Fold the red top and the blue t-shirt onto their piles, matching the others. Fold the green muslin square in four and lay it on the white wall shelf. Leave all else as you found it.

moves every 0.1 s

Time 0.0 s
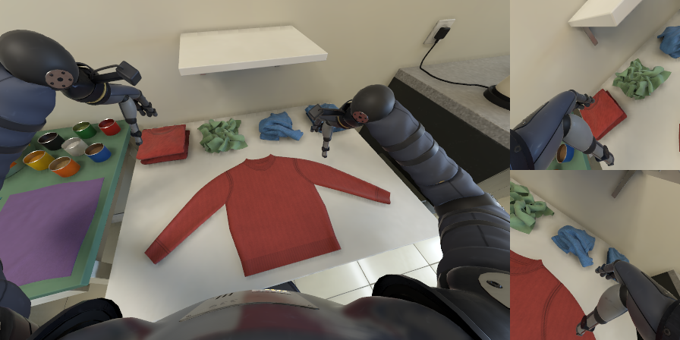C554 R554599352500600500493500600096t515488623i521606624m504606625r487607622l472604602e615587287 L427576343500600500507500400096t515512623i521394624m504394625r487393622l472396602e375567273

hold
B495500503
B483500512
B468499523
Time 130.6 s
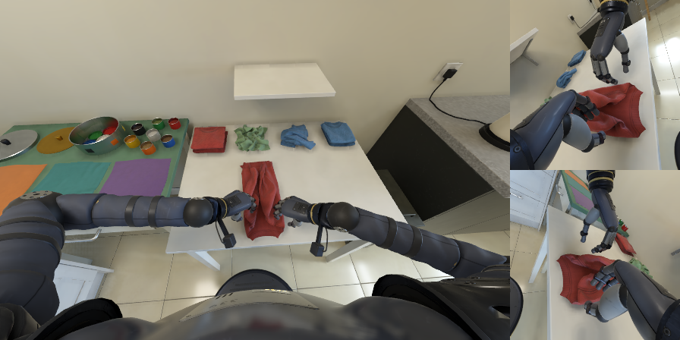C554 R527650305489599507418487555031t515524624i521570625m504570625r487571622l472573610e625597254 L493648308510599508425512435032t515477624i521430625m504430625r487430622l472428609e390587283

R495507499501503500500 L506514482501495499500
R496506500 L505511486501496499500
R497504500500502500500 L504507491
L502504496500499500500
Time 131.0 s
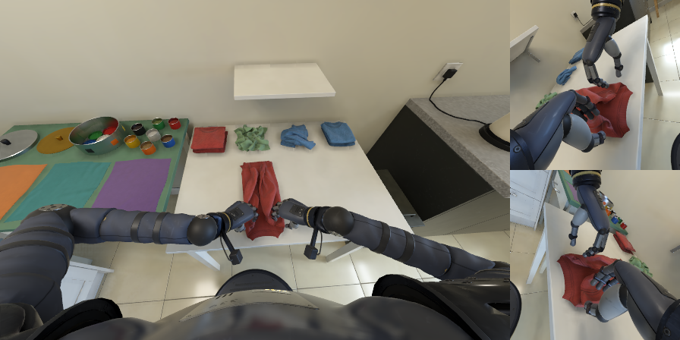C554 R526652305489599508420486558031t515524624i521570625m504570625r487571622l472573610e622601253 L495652303510599510429514432032t515477624i521430625m504430625r487430622l472428609e392594280

hold
hold
hold
R499507499 L500506500
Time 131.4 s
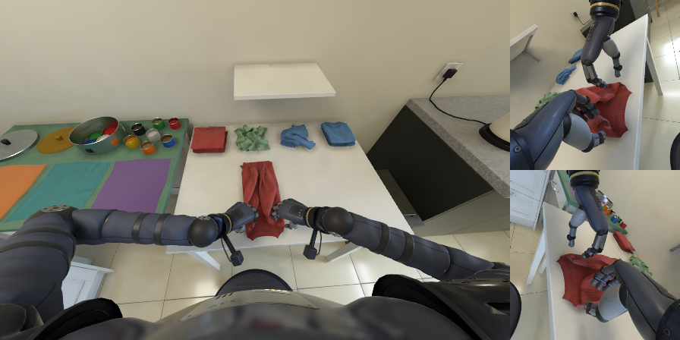C554 R525653305489599508420486558031t515524624i521570625m504570625r487571622l472573610e622601252 L495653302510599510429514431032t515477624i521430625m504430625r487430622l472428609e393595280

R500514499 L501513499
R500516499 L501517499
R500516500 L501516500
R500516500 L500516500
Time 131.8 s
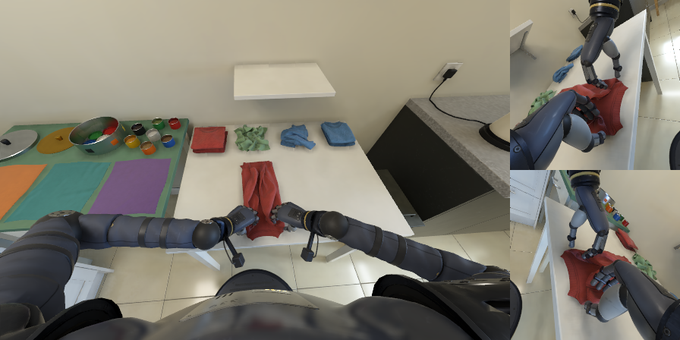C554 R525660304489599508420486559031t515524624i521570625m504570625r487571622l472573610e621603251 L496660302510599509429514431032t515477624i521430625m504430625r487430622l472428609e394598278

R500515499e498502500 L500515499
R500509499 L500509499
L501503500
hold
hold
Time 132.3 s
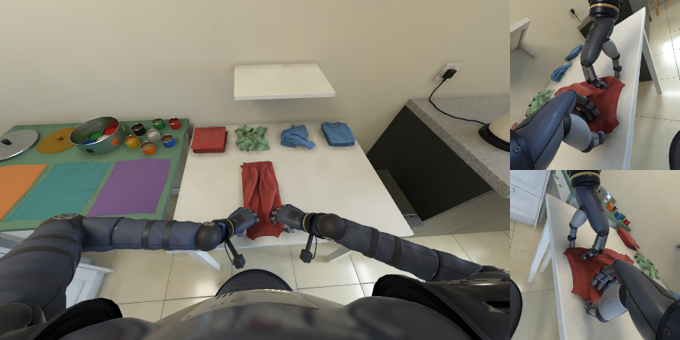C554 R525663304489599508420486558031t515524624i521570625m504570625r487571622l472573610e621604251 L496663302510599510429514431032t514476624i521430625m504430625r487430622l472428609e395600277

Rt500502501i500497500m500496500r500495500l500497500 Lt501496500i500503500m500504500r500504500l500504500
Rt500503500i500496500m500495500l500496500 Lt501495500i500504500m500505500r500505500l500505500
R500503501t500504500m500495500r500494500l500495500 Lm500505500r500505500l500505500
Rt500505500i500496500m500495500r500494500l500495500 Lt501495500i500504500m500505500r500505500l500505500
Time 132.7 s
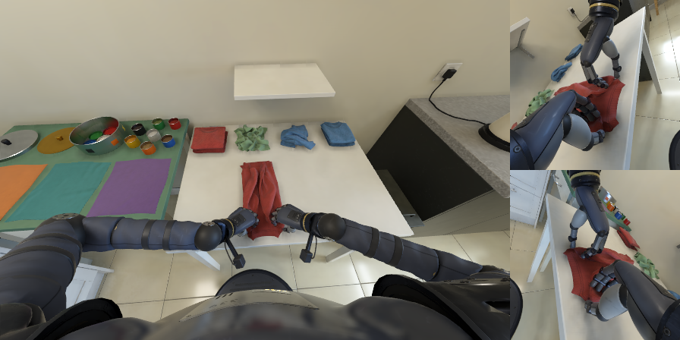C553 R525663304489599508420486558025t515525624i521567625m504565625r487565622l472568610e621604252 L496663302510599510429514431025t514473624i521433625m504434625r487435622l472433609e394600278

R499503501i500496500m500495500r500494500l500494500 Li500504500m500505500r500505500l500505500
Ri500496500m500495500r500494500l500494500 Lt501496500i500504500m500505500r500505500l500505500
Rt500505500i500496500m500495500r500494500l500494500 Lt500496500i500504500m500506500r500506500l500505500
R500503501t500506500i500496500m500495500r500494500l500494500 Lt500496500i500504500m500506500r500506500l500505500
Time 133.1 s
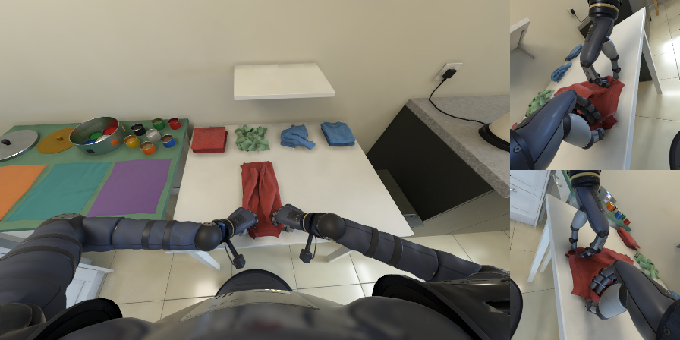C554 R525662304489599508420486558018t515528625i521562625m504559626r487558622l472561610e620604252 L496663302510599510429514431016t515469624i521438625m504439626r487441622l472439609e394600277

Ri500496500m500495500r500494500l500494500 Lt500496500i500504500m500506499r500506500l500505500
Rt500507500i500495500m500494500r500494500l500494500 Lt500496500i500504500m500506499r500506500l500505500
Rt500507500i500495500m500494500r500494500l500494500 Lt500495500i500504500m500501499r500506500l501505500
Rt500507499i500495500m500494499r500494499l500494500 Lt500495500i500505500r500506500l501505500
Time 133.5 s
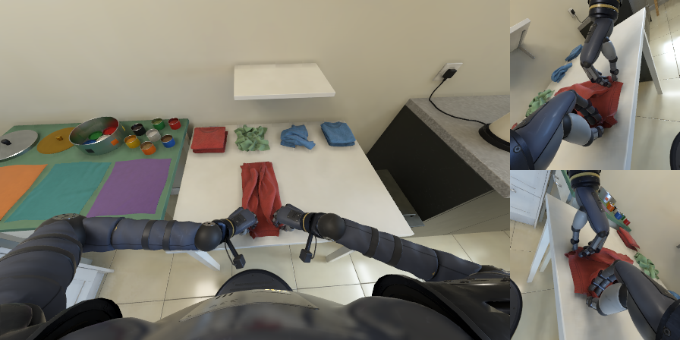C554 R525663304489599508420486558006t515534625i521557626m504554626r487551622l472554610e620604251 L496663302511599510429515431009t515466625i521442625m504442625r487448622l472445609e394600277

Rt500508499i500495500m500493499l501494499 Lt500495500i500505500m500499500r500506499l500505500
Rt500507499i500494500m500493499 Lt500494500i500506500l500505500
Ri500494499m500499499 Lt500493499i500507499
Rt501502499i500493498 Lt500493499i500508498
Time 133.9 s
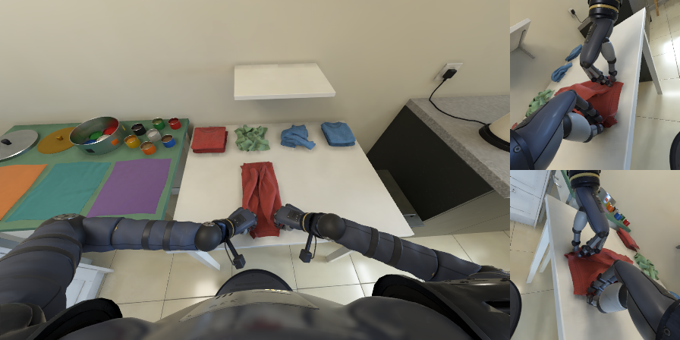C554 R525663305488599509420486558001t514536625i521553626m504552626r487548621l473549609e620604251 L496663302511599510429515431004t514462625i521446626m504441625r487453621l472451609e395600277

Rt501512497i500493498m501495498 Lt501492499i500508498
Rt503526490i499487494m501490496 Li500503499
Rt505538481i498480490m501487494 Lt501490497i499507498m500502500r500498500l500498500
Rt506541478i497479489m501486493 Lt503475489i498515494m501507497
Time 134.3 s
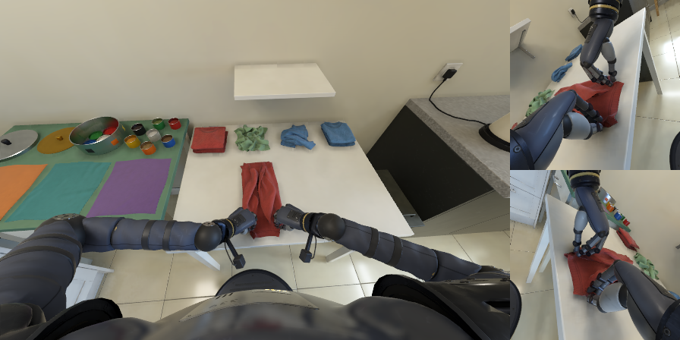C554 R525663305489599509420486558000t514538625i521552626m504552626r487548621l473549609e620604251 L496662302511599510429515431001t514459625i521446627m504441625r487452621l473450609e395600277

Lt505464481i497522490m501511496r500499500l500499500
Rt506539479 Lt506462478i497524488m501511495
Rt506539479i498477489 Lt506464479
L500503501
R501502500m504487493 Lm500508496
R500502501t506540479 Lt506465480
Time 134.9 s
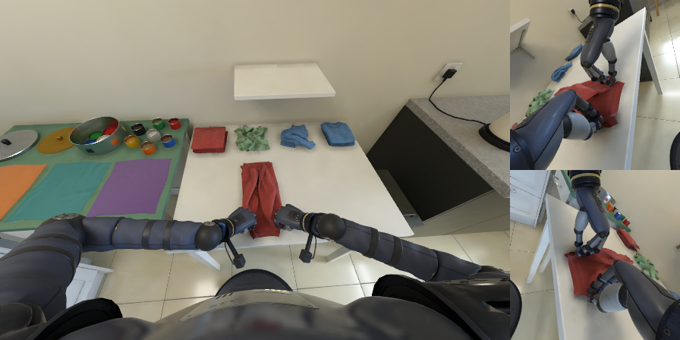C554 R525663304489599509420486558000t514538625i521552626m501551626r487547621l473549609e620604251 L496663302511599510429514431000t514456624i523447626m505445624r487452621l472450609e395600277

L501502501
R500502501
Rm504486494
R500502501 L500503501
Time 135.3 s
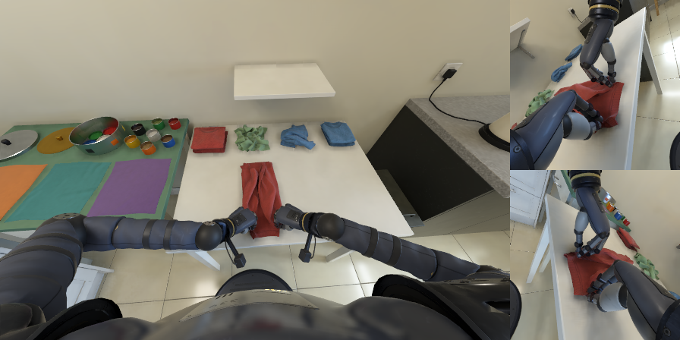C554 R525663305489599509420486558000t514539625i521552626m502550626r487547621l473549609e620604252 L496663302510599510429514431000t514456624i523447626m504445624r487452621l472450609e395600278

R500502501 L501503501
R499503501i498476489m503487493 L501502501
hold
Rt506540478 L500502501
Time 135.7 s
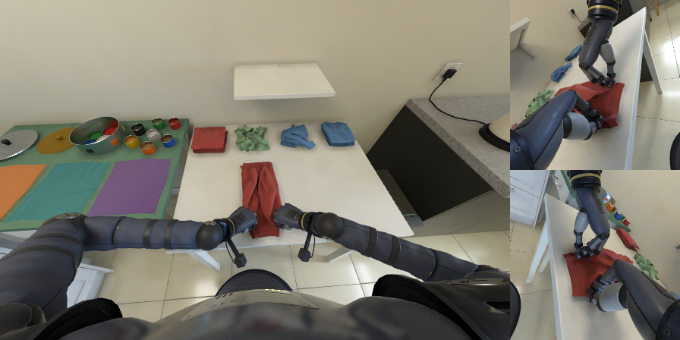C554 R524662305489599509420486558000t515538625i521551626m506550627r487547621l473549609e620605252 L497663302510599510429514431000t514456624i523447626m504445624r487452621l472450609e395600278

Rm500486492
hold
hold
R501503500
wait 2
R501498501 L499498502
R501492502498500500500 L499492503499500500500
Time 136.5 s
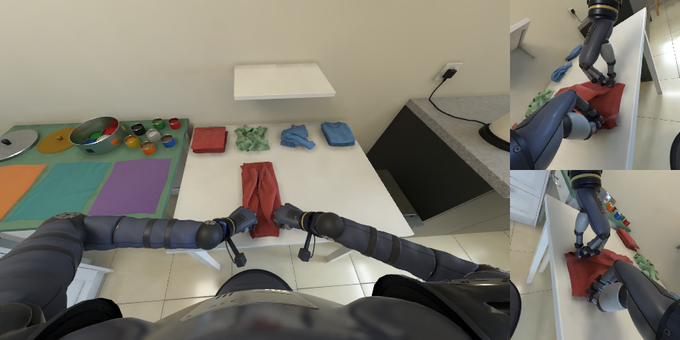C554 R524662305489599508420486558000t515538625i521551626m504550627r487547621l473549609e620605252 L497662303510599510429514431000t514456624i523447626m504445624r487452621l472450609e395600278

R501484505498500500500 L499484505498500500500e498487510
R501478507498500500500 L499478507497500500500
R501476509497500500500 L499476509497500500500
R500477511497500500500 L498477511497500500500
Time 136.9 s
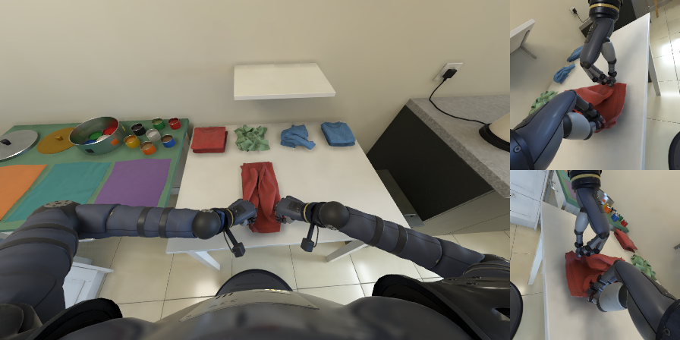C554 R524653308489599504420488559000t515538625i521551626m504550627r487547621l473549609e621602256 L496653306511599506429511431000t514455624i523447626m504445624r487452621l472450609e394594282

R500479513496500499500 L498478512497500500500
R499480514496500499500 L498480514496500500500
R499482517495500500500 L498482517495500500500
R499483519495500500500 L498484519495500500500
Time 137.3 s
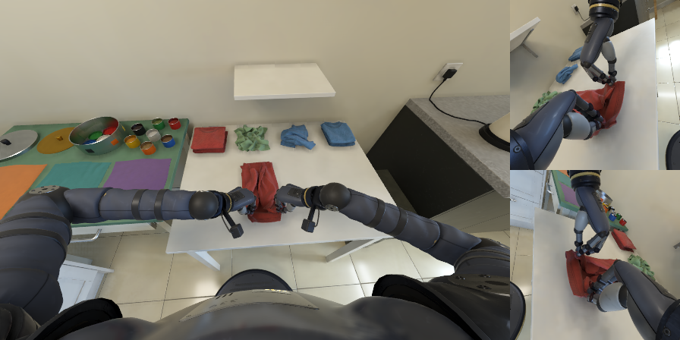C554 R524644314489599498420493560000t515538625i521551626m504550627r487547621l473549609e620599264 L495644312511599499429507430000t514455624i523447626m504445624r487452621l472450609e393586287

R499484522495500500500 L498485521495500500500e500476513
R499486522495500500500 L498486522495500499500e501477512
R499490518496500500500 L498489518496500499500
R499493512 L499493513
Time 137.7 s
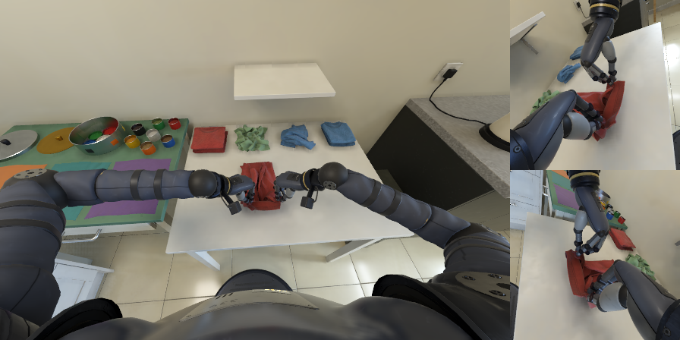C554 R524639322489599491420497560000t515538625i521551626m504550627r487547621l473549609e618598272 L494639320511599493429503430000t514455624i523447626m504445624r487452621l472450609e393577291

R499496506499500500500 L500496506499500500500i496523489
hold
L500500500
R500500500
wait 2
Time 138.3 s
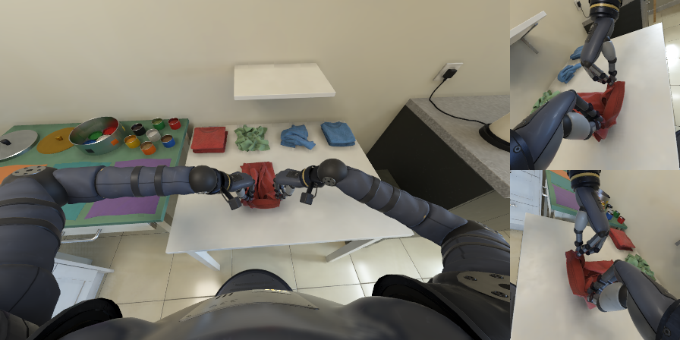C554 R524639323489599491420497560000t515538625i521551626m504550627r487547621l473549609e617598273 L494639321511599492429503430000t513455624i522447626m504445624r487452621l472450609e394576292

L500499499
R500499500e500502502 Le499500501
Re501505503 Le499502501
Re501508503 Le499504501
